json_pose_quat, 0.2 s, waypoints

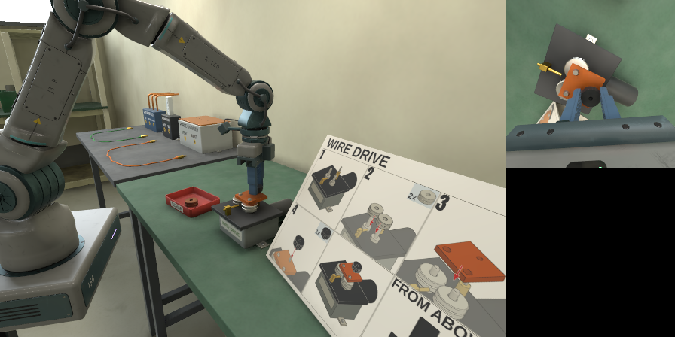R 552 38 970, 0 0 -100, 56 83 0, 28. Camera 418 -657 1256, 17 93 -32, 98 -19 -2
{"arm": {"position": [0.552, 0.038, 0.970], "rotation": [0.002, -0.291, -0.957, -0.002], "gripper": 0.028}}

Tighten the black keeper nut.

{"arm": {"position": [0.555, 0.038, 0.971], "rotation": [0.001, -0.690, -0.724, -0.003], "gripper": 0.018}}
